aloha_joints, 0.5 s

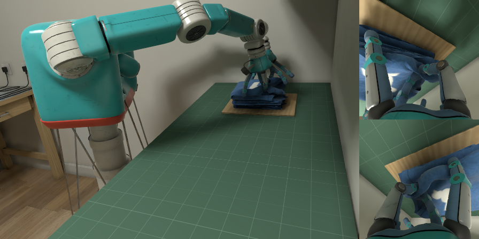R joints 105 4 -111 37 121 -63 -40, 604 32 87, 21 5 -98, 3 100 6, 0, tips 0 -7 121, 75 0 122, 0 6 119, -76 0 122. L joints 92 27 -94 39 -64 65 74, 659 145 76, 14 -22 -97, 67 74 -7, 0, tips 0 8 115, 91 0 113, 0 -5 113, -92 0 112. Torso joints 377. Base. Camera 305 -949 393, -2 93 -37, 99 -2 -11
[1.604, 0.479, -1.644, 0.686, -1.117, 1.138, 1.290, 0.00, 0.000, 0.008, 0.115, 0.091, 0.000, 0.113, 0.000, -0.005, 0.113, -0.092, 0.000, 0.112, 1.841, 0.078, -1.944, 0.649, 2.116, -1.093, -0.697, 0.00, 0.000, -0.007, 0.121, 0.075, 0.000, 0.122, 0.000, 0.006, 0.119, -0.076, 0.000, 0.122, 0.377, 0.000, 0.000, 0.000]

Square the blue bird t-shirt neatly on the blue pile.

[1.602, 0.479, -1.645, 0.692, -1.119, 1.134, 1.295, 0.00, 0.000, -0.012, 0.105, 0.084, 0.000, 0.118, 0.000, 0.020, 0.097, -0.081, 0.000, 0.120, 1.833, 0.041, -1.930, 0.569, 2.121, -1.127, -0.729, 0.00, 0.000, 0.020, 0.097, 0.075, 0.000, 0.122, 0.000, -0.027, 0.085, -0.076, 0.000, 0.122, 0.377, 0.000, 0.000, -0.001]
